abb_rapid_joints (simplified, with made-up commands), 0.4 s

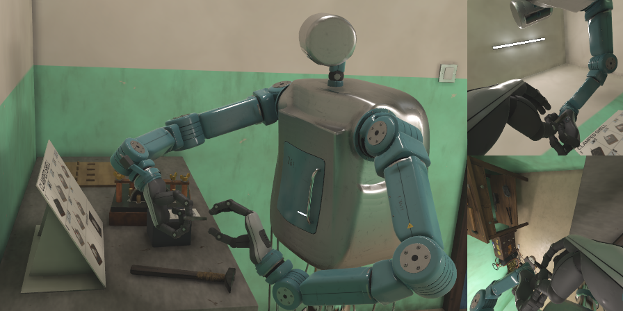R joints 77 10 -76 61 122 -77 88, 446 97 1061, -64 77 0, 14 11 -98, 0, tips 18 36 106, 21 54 108, 5 40 64. L joints 28 55 -71 110 -134 -58 160, 397 105 1055, 71 -71 0, 15 14 -98, 27, tips 15 -25 124, 21 -67 125, 4 -68 125. Torso joints 356. Base. Camera 886 1232 1535, -41 -88 -26, -91 41 6
T_ROB_R: MoveAbsJ [77.3,9.9,-76.0,61.0,121.9,-77.2,87.6], v10, fine, tool0;
T_ROB_R: g_MoveTo 0.0;
T_ROB_R: Set_thumb [17.7,36.3,106.2];
T_ROB_R: Set_index [21.5,54.0,108.2];
T_ROB_R: Set_middle [5.5,40.4,63.6];
T_ROB_L: MoveAbsJ [28.0,54.7,-70.9,109.8,-134.4,-58.1,160.3], v10, fine, tool0;
T_ROB_L: g_MoveTo 27.5;
T_ROB_L: Set_thumb [15.2,-25.4,124.0];
T_ROB_L: Set_index [20.9,-67.3,125.3];
T_ROB_L: Set_middle [4.3,-68.4,125.1];
Set_torso [355.7];
Set_base [0.0,0.0,0.0];

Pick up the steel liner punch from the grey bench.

T_ROB_R: MoveAbsJ [77.3,9.9,-76.0,61.0,122.0,-77.3,87.7], v10, fine, tool0;
T_ROB_R: Set_thumb [18.8,46.3,100.7];
T_ROB_R: Set_index [20.9,44.4,102.1];
T_ROB_R: Set_middle [5.0,40.7,64.3];
T_ROB_L: MoveAbsJ [41.0,53.0,-79.1,104.9,-135.8,-55.0,166.1], v150, fine, tool0;
T_ROB_L: g_MoveTo 18.3;
T_ROB_L: Set_thumb [15.5,-32.2,122.8];
T_ROB_L: Set_index [20.8,-61.2,124.0];
T_ROB_L: Set_middle [4.3,-64.8,124.0];
Set_base [0.0,-0.3,0.0];
